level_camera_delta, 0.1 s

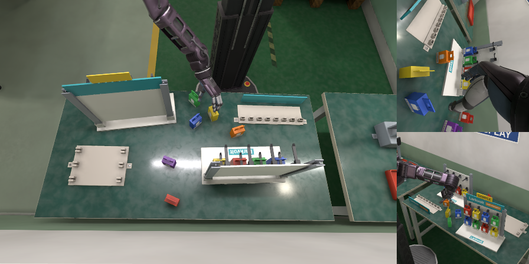R 70 734 393, -22 88 -43, 87 -2 -49, 65, tips 13 1 104, 17 79 107, 3 78 105, -10 78 102, -23 79 90. Base. Camera 920, 4 94 34, 100 -4 0

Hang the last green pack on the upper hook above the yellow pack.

R487529550506514497498t500507501i500505499m500498500r500500500l500500500 B500500500
